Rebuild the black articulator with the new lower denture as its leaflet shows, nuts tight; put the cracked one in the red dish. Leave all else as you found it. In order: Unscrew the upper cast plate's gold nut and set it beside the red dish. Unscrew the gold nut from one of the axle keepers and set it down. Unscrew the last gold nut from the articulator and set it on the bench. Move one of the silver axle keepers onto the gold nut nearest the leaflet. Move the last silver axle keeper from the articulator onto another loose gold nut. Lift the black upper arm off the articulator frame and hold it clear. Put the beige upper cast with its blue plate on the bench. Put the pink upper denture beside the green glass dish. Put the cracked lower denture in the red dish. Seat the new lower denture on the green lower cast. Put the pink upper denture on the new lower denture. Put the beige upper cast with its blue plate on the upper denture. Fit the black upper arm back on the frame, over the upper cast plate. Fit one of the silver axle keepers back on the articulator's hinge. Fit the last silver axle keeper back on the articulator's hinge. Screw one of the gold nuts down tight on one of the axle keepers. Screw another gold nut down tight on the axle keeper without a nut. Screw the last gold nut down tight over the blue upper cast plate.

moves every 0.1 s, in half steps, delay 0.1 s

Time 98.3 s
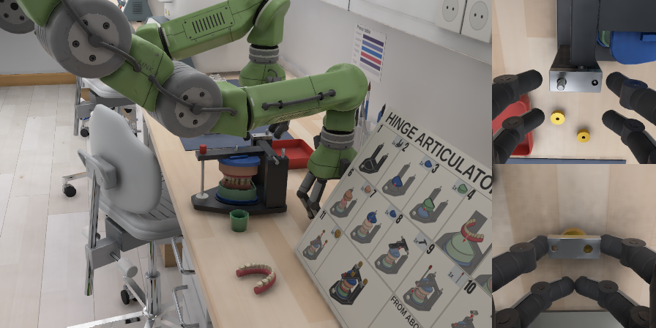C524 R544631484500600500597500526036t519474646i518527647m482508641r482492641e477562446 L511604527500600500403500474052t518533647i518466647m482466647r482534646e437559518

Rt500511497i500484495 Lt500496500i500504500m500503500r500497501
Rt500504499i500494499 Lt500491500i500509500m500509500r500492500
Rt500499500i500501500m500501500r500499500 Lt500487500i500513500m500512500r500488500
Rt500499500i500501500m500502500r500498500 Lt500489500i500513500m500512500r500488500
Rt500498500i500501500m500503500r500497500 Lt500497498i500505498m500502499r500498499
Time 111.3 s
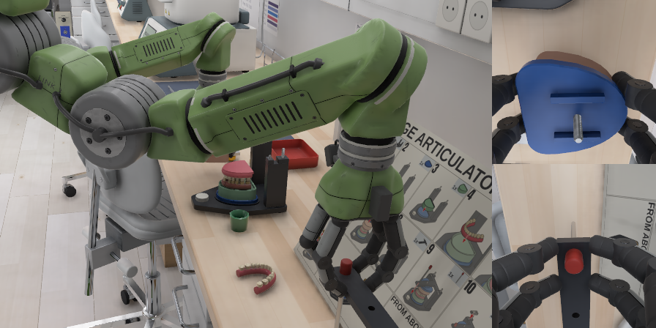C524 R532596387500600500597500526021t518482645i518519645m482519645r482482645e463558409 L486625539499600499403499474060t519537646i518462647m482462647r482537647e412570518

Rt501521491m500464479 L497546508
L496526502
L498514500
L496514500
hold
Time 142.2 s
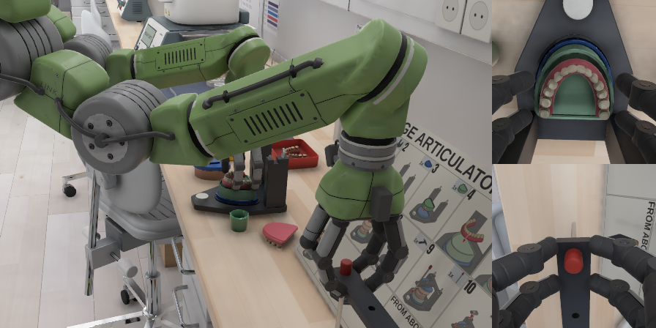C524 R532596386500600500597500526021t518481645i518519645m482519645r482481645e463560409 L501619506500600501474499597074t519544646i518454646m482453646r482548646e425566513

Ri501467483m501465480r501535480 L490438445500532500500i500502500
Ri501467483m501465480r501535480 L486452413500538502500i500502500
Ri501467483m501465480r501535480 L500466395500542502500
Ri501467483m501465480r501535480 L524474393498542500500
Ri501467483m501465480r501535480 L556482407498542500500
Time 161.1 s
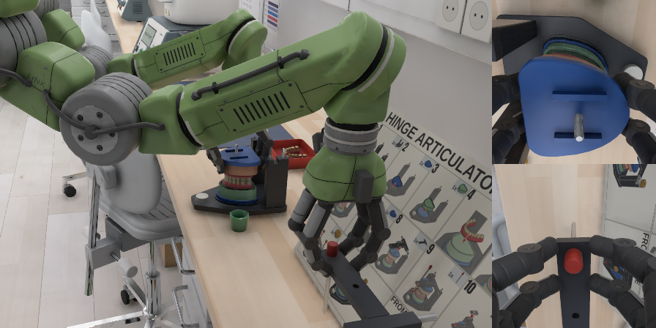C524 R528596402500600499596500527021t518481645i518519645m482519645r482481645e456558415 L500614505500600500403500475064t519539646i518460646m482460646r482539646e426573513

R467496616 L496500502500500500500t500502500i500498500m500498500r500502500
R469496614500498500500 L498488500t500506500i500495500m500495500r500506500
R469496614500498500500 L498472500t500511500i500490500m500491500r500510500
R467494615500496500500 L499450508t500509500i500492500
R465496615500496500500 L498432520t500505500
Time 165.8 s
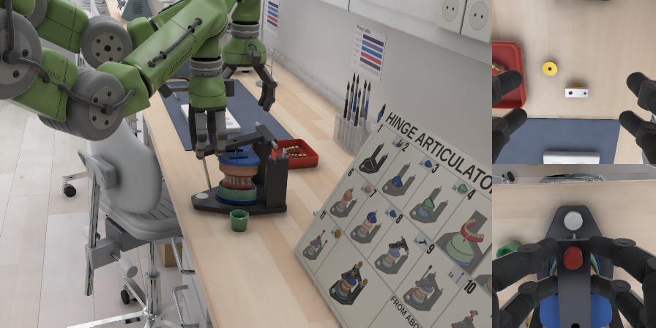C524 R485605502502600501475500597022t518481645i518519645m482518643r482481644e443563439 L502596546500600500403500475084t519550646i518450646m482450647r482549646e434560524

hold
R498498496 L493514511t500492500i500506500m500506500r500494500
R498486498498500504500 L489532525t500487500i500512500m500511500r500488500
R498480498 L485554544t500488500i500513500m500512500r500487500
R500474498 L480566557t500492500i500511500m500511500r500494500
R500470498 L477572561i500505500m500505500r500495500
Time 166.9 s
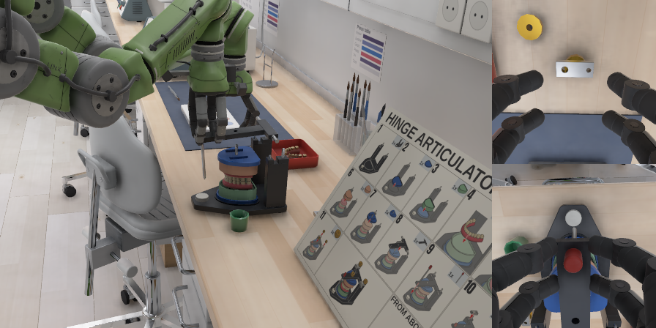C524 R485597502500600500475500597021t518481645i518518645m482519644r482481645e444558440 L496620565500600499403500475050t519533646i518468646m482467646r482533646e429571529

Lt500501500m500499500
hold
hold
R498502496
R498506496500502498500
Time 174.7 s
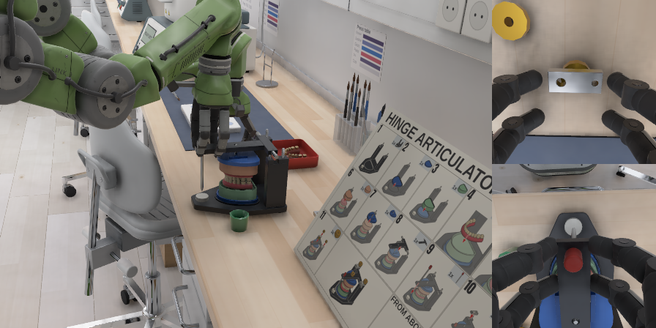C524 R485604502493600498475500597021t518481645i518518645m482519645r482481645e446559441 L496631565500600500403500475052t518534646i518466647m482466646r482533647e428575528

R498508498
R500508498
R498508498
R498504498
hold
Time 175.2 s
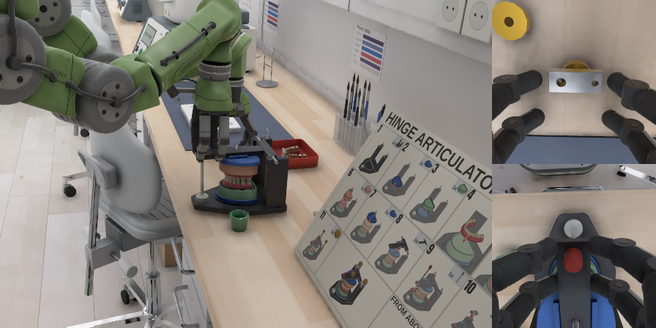C524 R485607502493600498475500597021t518481645i518518645m482519645r482481645e445561441 L496631565500600500403500475052t518534646i518466647m482466646r482533647e428575528

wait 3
R498500496
hold
hold
R498500496500500500500t500512495i500481492m500482493r500519493 Lt500495500i500506500m500505500r500494500
Rt500499500i500499500m500499500r500501500 Lt500489500i500512500m500511500r500489500
Ri500501500m500501500r500499500 Lt500488500i500513500m500512500r500488500
Rt500499500i500501500m500501500r500499500 Lt500489500i500511500m500511500r500489500
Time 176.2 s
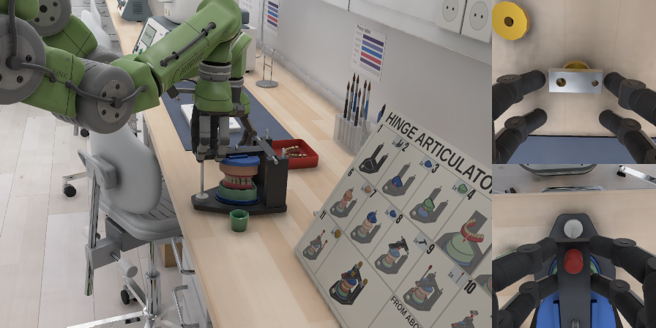C524 R485607502493600498475500597024t518479645i518520646m482520646r482480646e445561441 L496631565500600500403500475039t518528647i518473647m482473646r482527647e428575528

Rt500499500i500501500m500501500r500499500 Lt500497498i500507497m500503498r500496498
Rt500498500i500502500m500502500r500498500 Lt500493497i500515494m500507497r500492496
R498488498t500490500i500510500m500510500r500490500 Lt500489495i500521492m500511495r500488494
R504474498500502500500t500489501i500513501m500512501r500488501 Lt500487496i500518494r500490496
R528456495498514500500i500510501 Lt500484495i500519494m500509497r500492497
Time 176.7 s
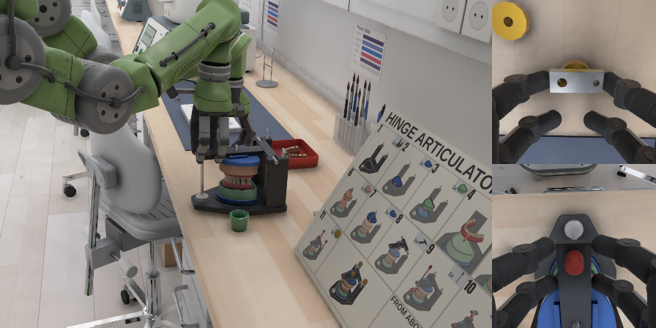C524 R485605502493600498475500597037t518473646i518526646m482527646r482474646e446560441 L496631565500600500403500475037t518528646i518475646m482486643r482512642e428575528

R557450491498530498500t501496501e530454519 L498496498m500504499r500496499e502502500
R595458487498552496500e549456523 L498488498r500498500
R618476478497570494500 L501478494
R630494471497588494500t500499500 L509456477
R629508463495602493500 L517438456
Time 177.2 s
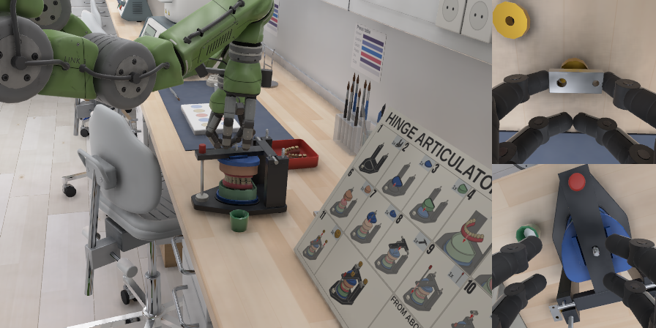C524 R506597499494600499517502599051t519467647i518533647m482534647r482467647e459552447 L496628565500600500403500475037t518527646i518475646m482492641r482507641e429575528

R622528458497606492500 L527424433
R613548453499604492500 L532418414
R599570450499594492500 L536418405
R585584452499582492500 L535418403
R562578461501566494500 L537422403
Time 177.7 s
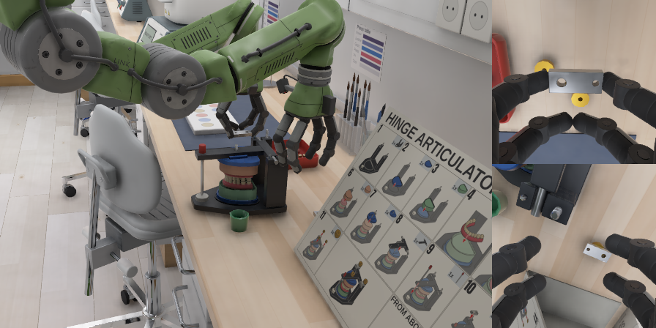C524 R536609488497600499587503549052t519466647i518534647m482534647r482467647e474558447 L504609546501600501403501475037t518527646i518475646m482492641r482507641e434569523

R543562471501550494500 L536430407
R522534483501528494500 L528458424
L518486444
R498500498502502498500 L509502469
hold
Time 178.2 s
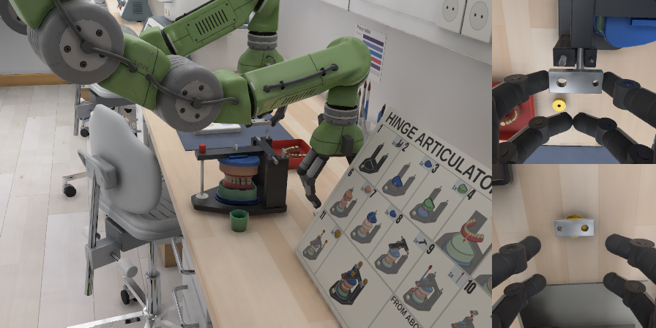C524 R544619483500600500598501521052t519466647i518534647m482534647r482467647e477560446 L511598527500600500403500475037t518527646i518475646m482492641r482507641e440563519

hold
L498498500500502500500
hold
hold
hold
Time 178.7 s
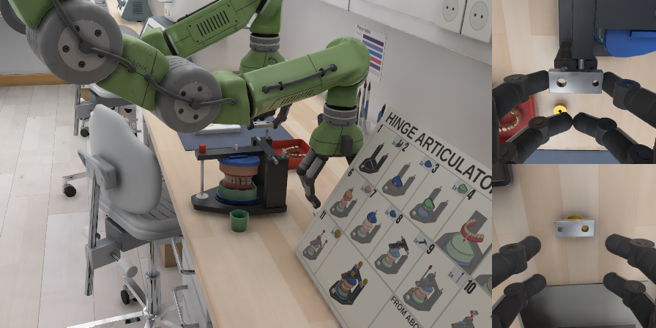C524 R544619483500600500598500521052t519466647i518534647m482534647r482467647e476560446 L512598527500600500403500476037t518527646i518475646m482492641r482507641e440563519

hold
R496498500
hold
R498496500
hold
hold
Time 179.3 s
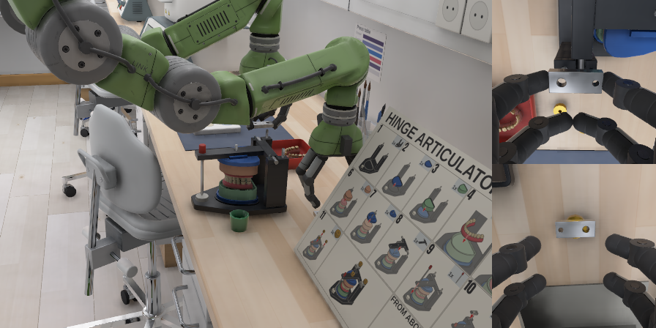C524 R544619483500600500598500521052t519466647i518534647m482534647r482467647e476560446 L512598527500600500403500476037t518527646i518475646m482492641r482507641e440563519

hold
L496502500
L496504500
L498506500e500500500
L498506500e502498500
L498510498e500502500
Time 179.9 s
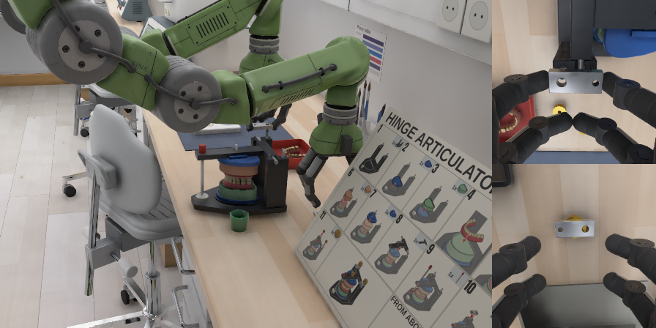C524 R544619483500600500598500521052t519466647i518534647m482534647r482467647e476560446 L512599527500600500403500476037t518527646i518475646m482492641r482507641e439564519

L498514498e500506500
L498514498e500504500
L496514498e498504500
L498514500e498504500
L498514500
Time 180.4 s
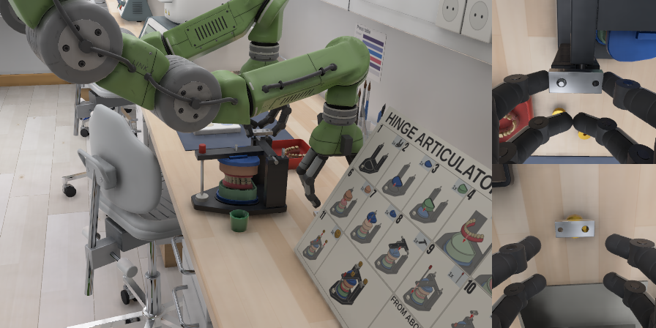C524 R544619483500600500598500521052t519466647i518534647m482534647r482467647e476560446 L511603527500600500403500476037t518527646i518475646m482492641r482507641e438565519

L498508500
L498502498
hold
hold
R498524500 Lt500492498i500510498
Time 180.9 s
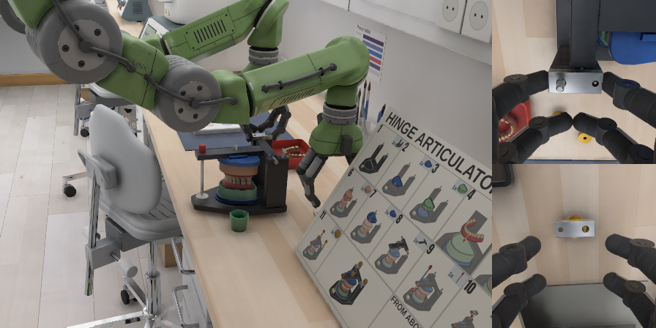C524 R544619483500600500598500521052t519466647i518534647m482534647r482467647e476560446 L512605527500600500403500476036t518527646i518475646m482492641r482507641e438565519

R498548500 Lt500501500i500501500
R498556498 Li500499500m500499500r500501500
R498544500 Lt500502500i500499500m500498500r500502500
R498528498 Lt500502500i500498500m500497500r500503500
Lt500503500i500498500m500496501r500504501
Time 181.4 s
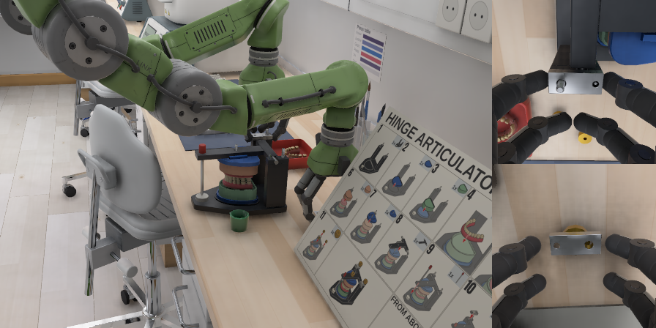C524 R544630483499600500598501521052t519466647i518534647m482534647r482467647e477562446 L512605527500600500403500476041t518529646i518472647m482490641r482509641e438566519

R498498498 L498486500t500508500i500492500m500484503r500516503
L496474502t500506500i500494500m500481504r500520504
Re502500502 L488466519t500502500i500496500m500483504r500519504e497470506
Re502502502 L479470543500498500500m500489503e487466514
Re502502502 L469500568500496500500t500498500r500506501e478480519
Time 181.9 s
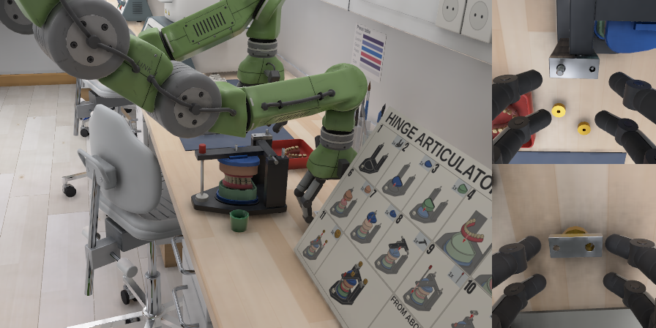C524 R544630483500600500598500521052t519466647i518534647m482534647r482467647e476562446 L510599531500600500403500475053t518535646i518466647m482470646r482530646e437561520

L463536585r500503501e474508523
Re502496502 L460560591500496500500m500498500e472524523
L460564591
L460564589502496500500r500501500
L461562583
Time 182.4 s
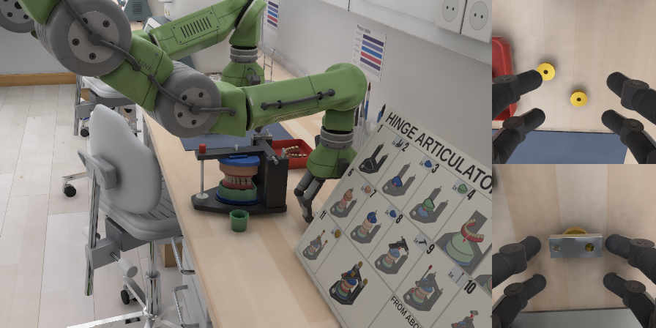C524 R544630484500600500598500521052t519466647i518534647m482534647r482467647e477562446 L500613554500600499404500472052t518534646i518466647m482466647r482533647e430565526

L469550566502498500500
L477536549
L487518528502498500500
L493506509
hold
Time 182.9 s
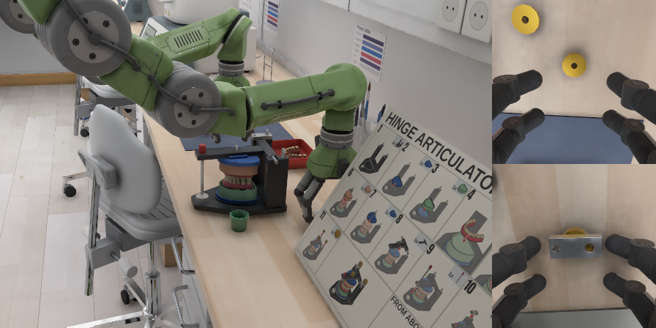C524 R544630484500600500598500521052t519466647i518534647m482534647r482467647e476562446 L495621565500600500404500471052t518534646i518466647m482466647r482534647e428568528

hold
Rt500506500i500494500m500494500r500506500 L500522498t500495500i500506500m500506500r500494500
Rt500511500i500489500m500489500r500511500 L500546498t500490500i500510500m500510500r500490500
Rt500512500i500488500m500488500r500512500 L498554498t500497500i500506499m500506499r500494499
Rt500506500i500495500m500495500r500505500 L498546498t500499500i500501500m500501500r500499500
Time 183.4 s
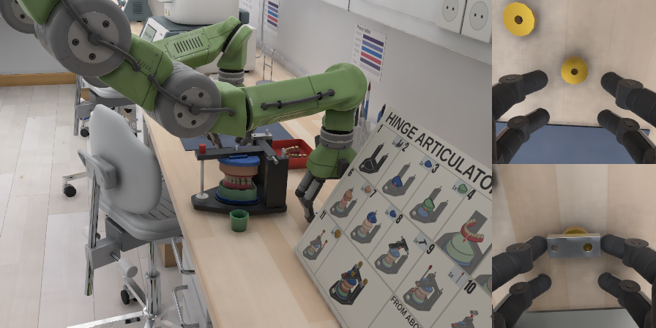C524 R544630483500600500598500521038t519473647i518528647m482525647r482475647e476562446 L496629565499600500404499471038t518527646i518473647m482473647r482527647e428570528

Rt500504498i500492497m500496498r500504498 L498528498t500497500i500503500m500503500r500497500
Rt500509496i500485494m500491496r500509496 Lt500494499i500507499m500507499r500493499
Rt500512495i500480493m500486495r500514495 Lt500499500i500502500m500502500r500498500
Ri500482494m500489496r500511496 Lt500499500i500502500m500502500r500498500
Rt500515496i500480495m500492498r500508498 Lt500494499i500508498m500508498r500492498
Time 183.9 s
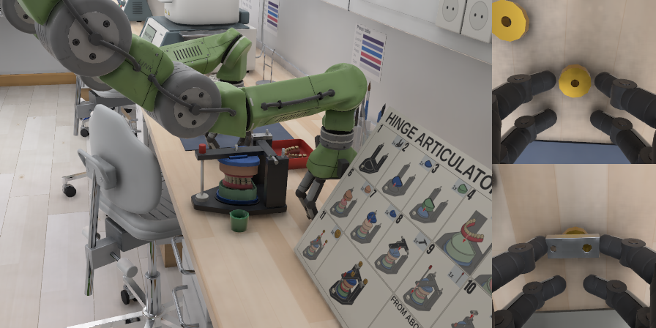C524 R544631483500600500598500521037t519474646i518526646m482511642r482489642e476562446 L496633565500600500404500471032t518525646i518477646m482477646r482523646e428571528

Lt500499500i500502500m500502500r500498500
R498488498i500480494m500498500r500502500 Li500498501m500498501r500502501
R498476498
R498450498 Lt500501501
R498428498500498500500 Lr500501500
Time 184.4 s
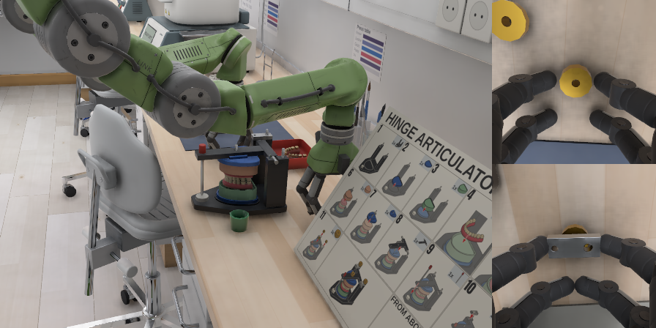C524 R544626483500600500598500521036t519474646i518527647m482508641r482492641e476562446 L496633565500600500404500471031t518524646i518477647m482477647r482523647e427571528

R492404501
R482394504500498500500
R461396514500496500500
R438410523
R415436532498496502500
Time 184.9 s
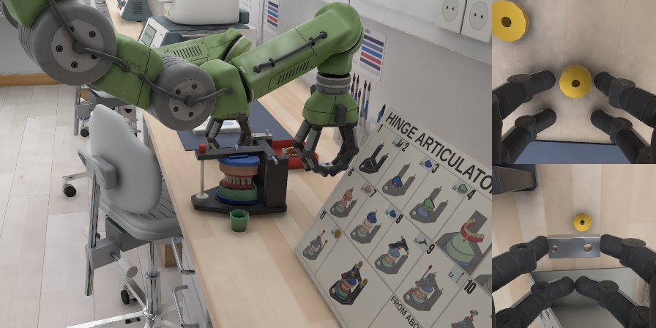C524 R537601486501600501597499524036t519474646i518527647m482508641r482492641e473559446 L496633565500600500404500471031t518524647i518477647m482477647r482523647e427571528

R405462535
R419488529498498502500
R442502521
R469506512
R488504503
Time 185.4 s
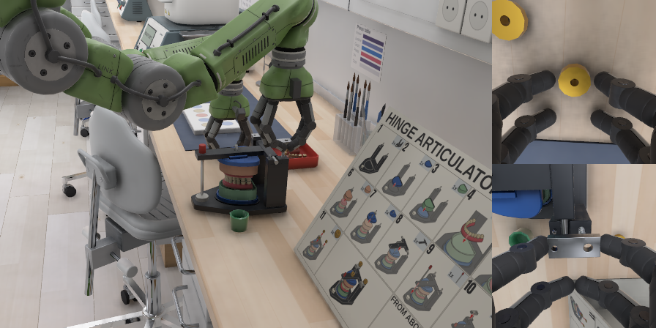C524 R520597493501600500597499525036t519474646i518527647m482508641r482492641e463561447 L495633565500600500404500471031t518524647i518477647m482477647r482523647e428571528

hold
hold
R498500496
R498504496
R500506496
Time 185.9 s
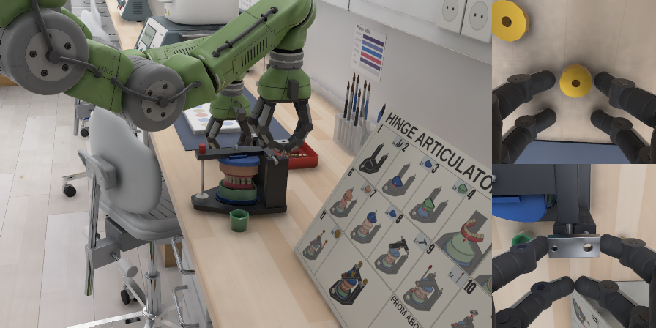C524 R520598493500600500597500525036t519474646i518527647m482508641r482492641e463561447 L495633565500600500404500471031t518524647i518477647m482477647r482523647e428571528

R500506498
R500510498
R498514498
R498514498
R498516498
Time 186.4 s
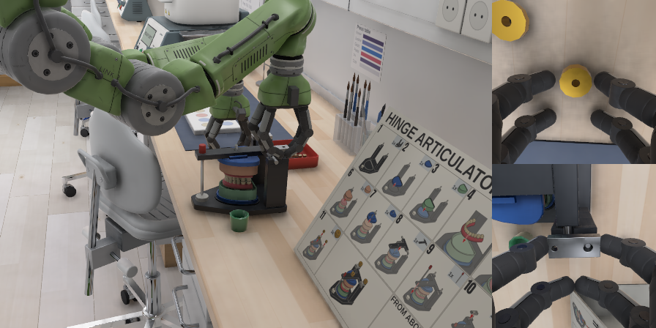C524 R520602493500600500597500525036t519474646i518527647m482508641r482492641e463563446 L496633565500600500404500471031t518524647i518477647m482477647r482523647e428571528

R498516498
R498514498
hold
hold
hold
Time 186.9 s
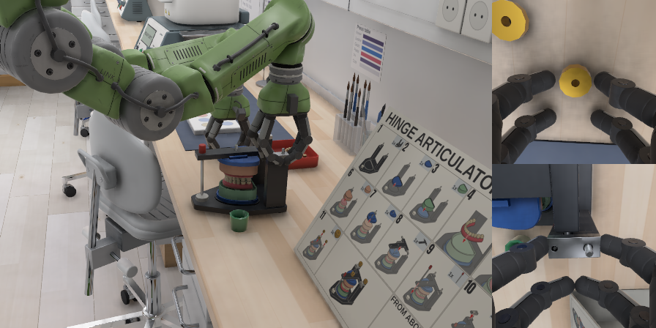C524 R520604493500600500597500525036t519474646i518527647m482508641r482492641e462564446 L496633565500600500404500471031t518524647i518477647m482477647r482523647e428571528

hold
hold
R498502496
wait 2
Rt500510497i500484495 Lt500497500i500503500m500503500r500497500
Rt500503499i500494499 Lt500494500i500506500m500506500r500495500
Rt500499500i500501500m500501500r500499500 Lr500495500
Rt500499500i500501500m500502500r500498500 Lt500494500i500506500m500506500r500495500
Rt500498500i500502500m500503500r500497500 Lt500499500i500501500m500505500r500495500
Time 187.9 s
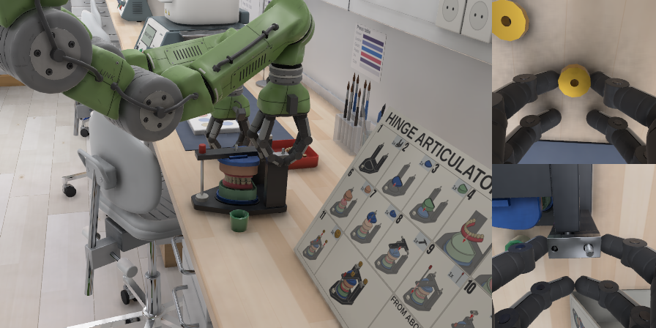C524 R520605493500600500597500525040t519473646i518529647m482509641r482492641e462564446 L496633565500600500404500471022t518519647i518481647m482483647r482518647e428571528

Rt500498500i500502500m500503500r500497500 Lt500494498i500509497m500507498r500493498
R500488498t500495500i500505500m500509502r500491502 Lt500489495i500516493m500513494r500487494
R500474498500494500500t500493500i500508500m500519504r500481504 Lt500485494i500522491m500517492r500483492
R500466498500460500500t500495500i500505500m500519504r500481504 Lt500486494i500521491m500513494r500488494
R502464496500424500500t500498500i500501500m500515503r500485503e504462502 Lt500485494i500522491m500509496r500491496e502502502
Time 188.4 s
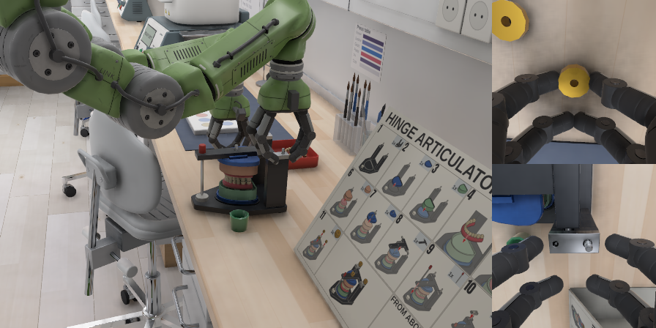C524 R520601493500600500594500535054t519466646i518536647m482525645r482475645e463562446 L496633565500600500404500471019t518517647i518483646m482495642r482506642e428571528

R504470496500398500500
R507476495500386500500m500504501r500496501
R507488495500382500500r500497500
R509490495500382500500r500498500 L500496498
R509496495500380500500m500501500 L500488498
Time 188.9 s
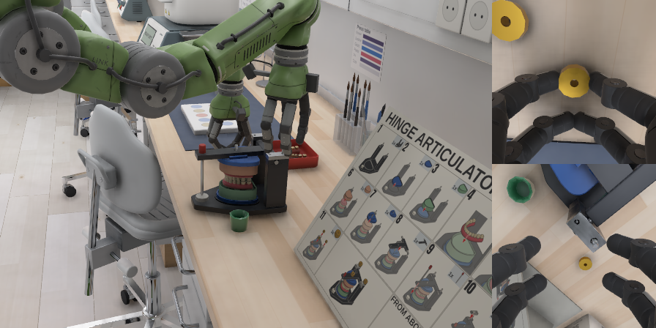C524 R522596492500600500523500597053t519466646i518535647m482533647r482466646e463554446 L496633565500600500404500471019t518517647i518483646m482495642r482506642e428571528

R507494495500380500500 L500476496
R506496495500380500500 L507454477500494500500
R504496496500382500500 L517432456500486500500
R504498496500382500500 L529416432500478500500
R505498493500380500500 L535412416500474500500
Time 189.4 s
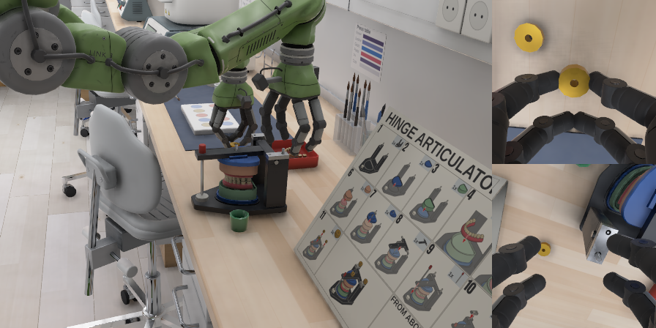C524 R524595491500600500426500567053t519466646i518535647m482534647r482466646e464549446 L499620557500600500407500463019t518517647i518483646m482495642r482506642e429569526

R507502493500380500500 L538410407500472500500
R509506493502382500500 L539410405498472500500
R513510492502382500500 L539412405498474500500
R519514490502380498500 L538420407498474500500
R523520487500382498500 L530452424498478500500
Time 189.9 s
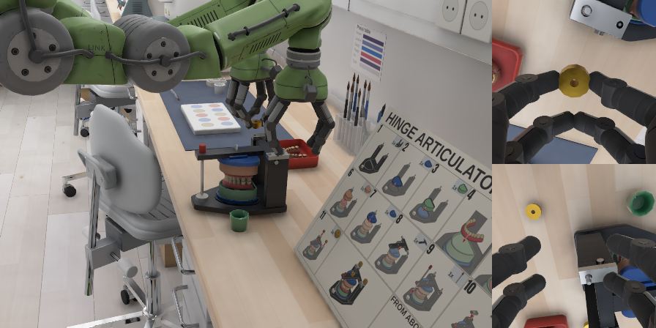C524 R528598490500600500405500467053t519466646i518535647m482534647r482466646e466545445 L509598534501600501419501442018t518517647i518483646m482495642r482506642e437561521

R526524485500382500500 L524482443498484500500
R532530484500380500500 L512500468
R536536484502380498500 L503500488
R530544484502382498500 L498498498500498500500
R524548485502382498500 L496498500
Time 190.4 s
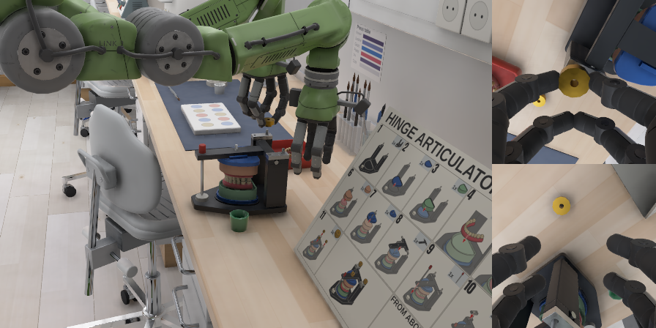C524 R536606486499600500482500402053t519466646i518535647m482534647r482466646e471543445 L513596526500600500423500436018t518517647i518483646m482495642r482506642e440560519

R519552488500380498500 L496498500500500500500
R515556490500384500500
R509552495502400500500e512516503 L498498498
R504542496502420498500
R500524498502452498500
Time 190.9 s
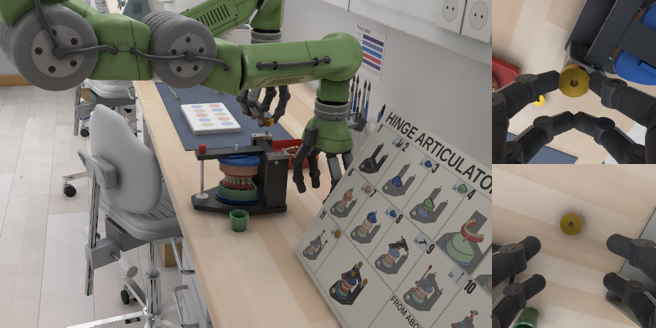C524 R540620484500600500569500427053t519466646i518535647m482534647r482466646e474545446 L512596526500600500423500436018t518517647i518483646m482495642r482506642e440560519

hold
R498500498
hold
hold
Re502502502 L498502500e498492500
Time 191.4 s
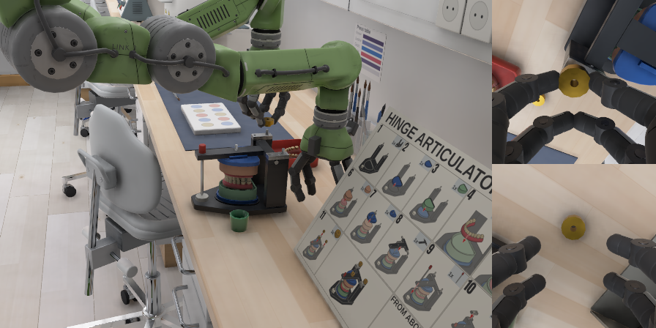C524 R540621484500600500574500433053t519466646i518535647m482534647r482466646e474546446 L512596526500600500423500436018t518517647i518483646m482495642r482506642e440560519

L498506500
L498506498
L498506498
L498508498
L496510500
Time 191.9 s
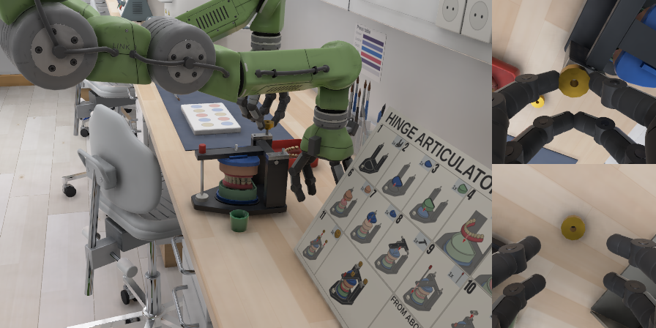C524 R540621484500600500574500433053t519466646i518535647m482534647r482466646e474546446 L512598526500600500423500436018t518517647i518483646m482495642r482506642e439560519

L498510500
L498510498
L498506498
hold
hold
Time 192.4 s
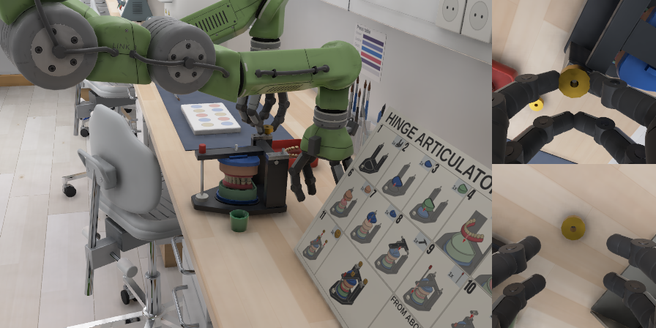C524 R540621484500600500574500433053t519466646i518535647m482534647r482466646e474546446 L512600526500600500423500436018t518517647i518483646m482495642r482506642e439562519

L504500504500548500500
L511500507500594500500
L515500504500618500500
R498498500 L514500502500620500500
L514498498500620500500
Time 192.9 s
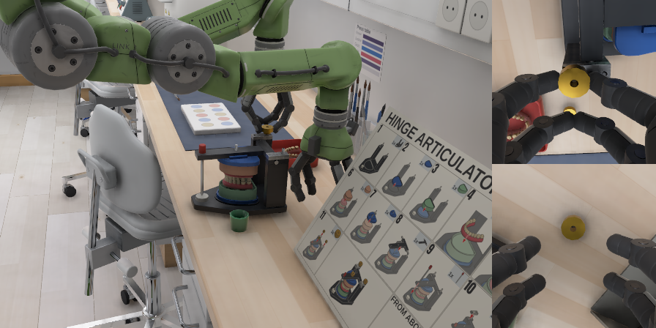C524 R540621484500600500574500433053t519466646i518535647m482534647r482466646e474546446 L515600528500600500400500505018t519517646i518482646m482495642r482506642e441558519

L513498494500620500500
L511500491500620498500
L511500489500620498500
L506500485500620500500
L504498483500620500500
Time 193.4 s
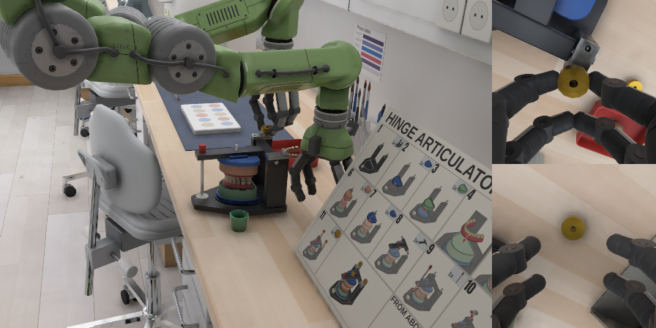C524 R540621484500600500574500433053t519466646i518535647m482534647r482466646e474546446 L519600525500600500456500590018t519516646i518482647m482495642r482506642e444553519

L500500484500620500500
L496500482500622498500
L492500483500620498500
L488500485500620500500
L486500487500620500500
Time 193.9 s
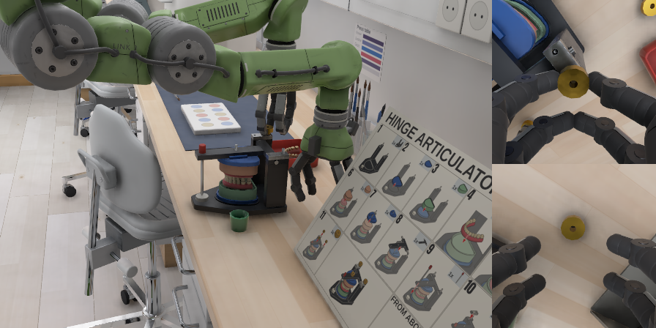C524 R540621484500600500574500433053t519466646i518535647m482534647r482466646e474546446 L519600521500600500557501582018t518516646i518482647m482495642r482506642e443549517

L485500490500620500500
L481500494500620500500
L479500496500620500500
L480500500500620498500
L480500504500620498500
